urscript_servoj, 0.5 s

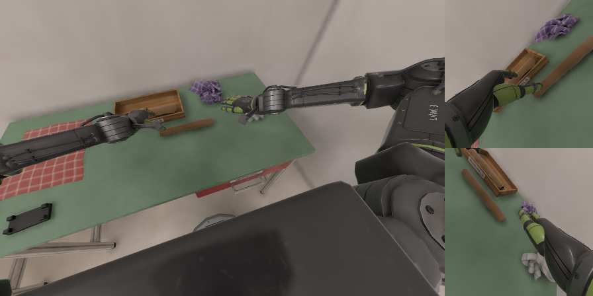R joints 97 62 -119 119 37 -41 63, 490 -223 956, 14 0 -99, 93 35 13, 29, tips 55 104 74, 27 143 97, 4 154 102, -18 145 98, -40 123 85. L joints 86 43 -106 107 30 -54 77, 554 143 950, 20 1 -98, -96 20 -19, 63, tips 71 -44 113, 25 -117 119, 6 -126 121, -13 -69 113, -32 -77 104. Torso joints 479. Base. Head -18 58. Camera 89 -22 1433, 50 -16 -85, -31 -95 0
servoj([1.6885, 1.0827, -2.0691, 2.0715, 0.6514, -0.7111, 1.1053]) # right
rq_move(177) # right
set_thumb([0.055, 0.104, 0.074]) # right
set_index([0.027, 0.143, 0.097]) # right
set_middle([0.004, 0.154, 0.102]) # right
set_ring([-0.018, 0.145, 0.098]) # right
set_little([-0.040, 0.123, 0.085]) # right
servoj([1.4938, 0.7564, -1.8495, 1.8731, 0.5298, -0.9494, 1.3519]) # left
rq_move(88) # left
set_thumb([0.071, -0.044, 0.113]) # left
set_index([0.025, -0.117, 0.119]) # left
set_middle([0.006, -0.126, 0.121]) # left
set_ring([-0.013, -0.069, 0.113]) # left
set_little([-0.032, -0.077, 0.104]) # left
set_torso([0.479])
set_base([0.000, 0.000, 0.0000])
set_head([-0.3127, 1.0119])

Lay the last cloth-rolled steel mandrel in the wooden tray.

rq_move(178) # right
set_index([0.027, 0.142, 0.098]) # right
set_ring([-0.018, 0.145, 0.097]) # right
set_little([-0.040, 0.122, 0.086]) # right
rq_move(0) # left
set_thumb([0.015, 0.012, 0.123]) # left
set_index([0.024, -0.107, 0.124]) # left
set_middle([0.007, -0.106, 0.125]) # left
set_ring([-0.010, -0.040, 0.066]) # left
set_little([-0.021, -0.039, 0.060]) # left
set_base([0.000, 0.000, 0.0002])
set_head([-0.3109, 1.0119])
